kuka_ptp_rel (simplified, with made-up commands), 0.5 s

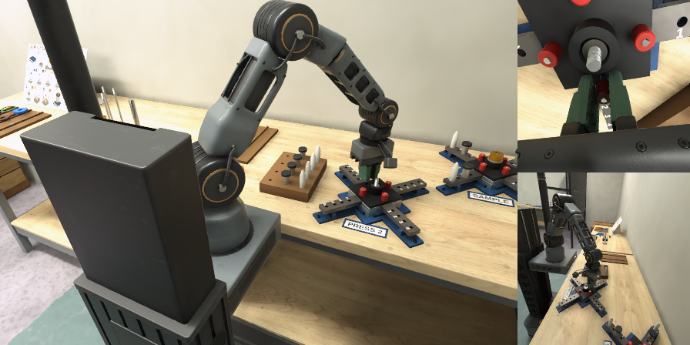R joints 38 28 108 0 45 97, 403 -269 935, -1 0 -100, -71 70 1, 15. Torso joints 515. Base. Camera -430 -374 1465, 74 40 -54, 45 -89 -5

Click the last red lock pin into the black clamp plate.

PTP_REL {A1 0.03, A2 2.40, A3 0.27, A4 -0.01, A5 -2.64, A6 -0.01}
GRIP(8.6)
